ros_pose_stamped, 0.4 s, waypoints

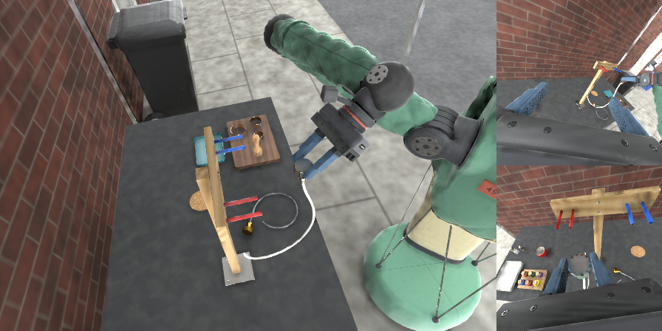R 533 -440 1303, 67 -42 -61, -53 -85 1, 39. L 787 -9 1384, 12 -96 -25, -97 -17 16, 110. Camera 889 -270 1787, -48 -43 -77, -57 82 -10
right_pose: {position: {x: 0.5329, y: -0.4403, z: 1.3027}, orientation: {x: 0.864, y: -0.247, z: 0.422, w: 0.124}}
right_gripper: {position: 0.0386}
left_pose: {position: {x: 0.7873, y: -0.0091, z: 1.3844}, orientation: {x: 0.634, y: -0.471, z: 0.425, w: 0.442}}
left_gripper: {position: 0.1100}

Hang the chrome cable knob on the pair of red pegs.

right_pose: {position: {x: 0.6081, y: -0.4388, z: 1.3034}, orientation: {x: 0.864, y: -0.245, z: 0.424, w: 0.121}}
right_gripper: {position: 0.0290}
left_pose: {position: {x: 0.7872, y: -0.0097, z: 1.3845}, orientation: {x: 0.633, y: -0.471, z: 0.426, w: 0.442}}
